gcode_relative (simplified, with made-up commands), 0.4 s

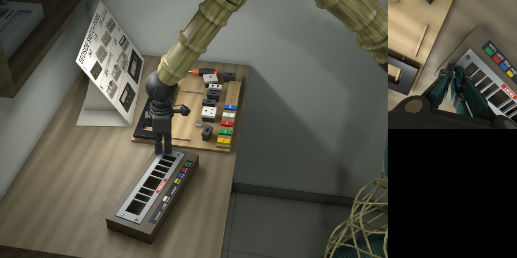R 737 -406 845, 1 1 -100, 33 94 1, 7. Base. Camera 1052 649 1868, -28 -70 -65, -93 36 0

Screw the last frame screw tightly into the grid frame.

G91 G1 X-4.0 Y-3.8 Z0.0 A0.1 B0.0 C-46.9 S0.0
